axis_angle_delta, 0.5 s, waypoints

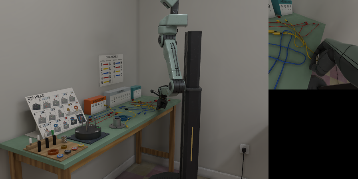R 134 -227 13, 31 -14 -94, -44 -90 -1, 0, tips 23 45 128, 25 62 131, 8 53 78, -13 51 69. Base. Camera 193 1939 586, 7 -98 -18, -100 -7 0

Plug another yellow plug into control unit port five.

position: 0.2 0.1 0.0; rotation: -1.00 0.02 -0.03 0.6; thumb: 0.0 0.4 -0.2; index: 0.1 -0.4 -0.3; middle: 0.0 0.0 0.0; ring: -0.1 -0.1 0.1
base: 0.0 0.0 0.0
